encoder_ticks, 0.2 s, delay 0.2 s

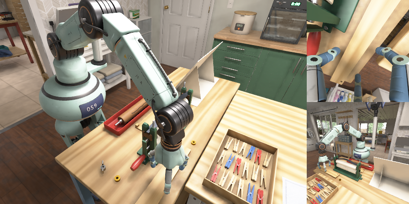R joints 11 55 69 1 51 -11, 612 -120 60, -1 0 -100, 100 -1 -1, 97, tips 0 -56 147, 49 28 147, -49 28 147. Torso joints 315. Base. Camera 754 -429 598, -45 68 -58, 83 56 2
2172,2674,2838,2062,2632,1921,97,0,-56,147,49,28,147,-49,28,147,315,0,0,2048

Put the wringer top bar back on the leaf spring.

2172,2688,2830,2062,2625,1921,98,0,-57,147,49,28,146,-50,28,147,315,0,0,2048
